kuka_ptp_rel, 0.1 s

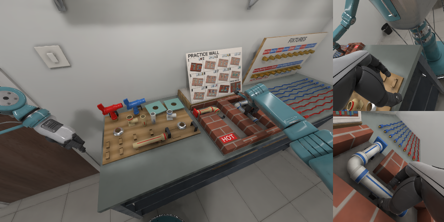R joints 66 38 -48 54 22 -81 79, 630 -494 35, 4 1 -100, 35 -94 1, 10, tips 16 30 124, 15 65 125, 7 45 63. L joints 75 82 -71 108 122 -80 -79, 364 341 123, 0 1 -100, 20 98 1, 29, tips 15 -17 124, 15 -77 125, 6 -44 74. Torso joints 300. Base. Head 0 43. Camera 155 0 510, 73 0 -68, 0 -100 0

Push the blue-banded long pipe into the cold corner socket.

R: PTP_REL {A1 0.36, A2 -0.45, A3 -0.08, A4 -0.85, A5 -0.13, A6 0.28, A7 -0.18}
R: GRIP(0.0)
R: SET_thumb({thumb_x -1.4, thumb_y -8.1, thumb_z 3.1})
R: SET_index({index_x -1.9, index_y 7.6, index_z 2.8})
L: GRIP(28.6)
